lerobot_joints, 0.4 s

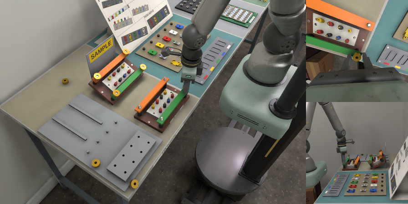R joints -37 15 9 141 -6 24 28, 260 223 70, 0 0 -100, 40 -92 0, 34. Torso joints 499. Base. Camera 18 841 755, 34 -54 -77, -84 -55 2
{"j1.pos": -36.9, "j2.pos": 14.9, "j3.pos": 9.2, "j4.pos": 141.3, "j5.pos": -6.0, "j6.pos": 24.2, "j7.pos": 27.5, "grip.pos": 31, "t1.pos": 499.2, "forward.pos": 0.0, "left.pos": 0.0, "turn_left.pos": 0.0}

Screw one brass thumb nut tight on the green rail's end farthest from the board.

{"j1.pos": -24.6, "j2.pos": 15.8, "j3.pos": 22.4, "j4.pos": 141.3, "j5.pos": -14.6, "j6.pos": 24.6, "j7.pos": -19.4, "grip.pos": 31, "t1.pos": 499.2, "forward.pos": 0.0, "left.pos": 0.2, "turn_left.pos": 0.0}
